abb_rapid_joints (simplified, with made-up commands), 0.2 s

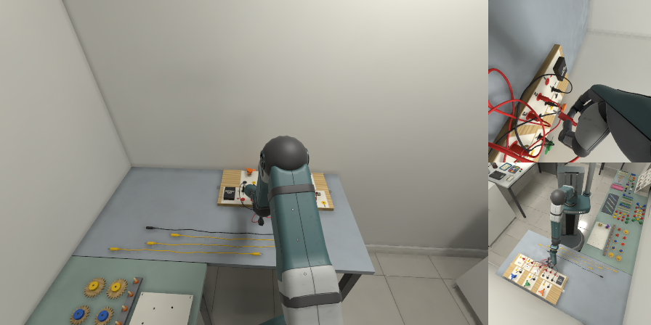R joints 15 52 111 -45 -68, 659 -190 117, 44 -70 -57, 85 53 0, 0, tips 18 35 106, 19 56 108, 7 45 63. Torso joints 710. Base. Camera 20 142 873, 72 -29 -63, -37 -93 0
MoveAbsJ [15.3,51.6,110.7,-45.4,-67.5], v10, fine, tool0;
g_MoveTo 0.2;
Set_thumb [18.4,35.2,105.9];
Set_index [18.7,55.7,108.0];
Set_middle [6.6,44.9,62.9];
Set_torso [710.0];
Set_base [0.0,0.0,0.0];

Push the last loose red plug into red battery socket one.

MoveAbsJ [11.6,56.0,101.1,-40.0,-67.4], v300, fine, tool0;
g_MoveTo 0.0;
Set_thumb [20.0,44.7,101.4];
Set_index [20.7,46.2,102.5];
Set_middle [6.6,45.0,62.8];
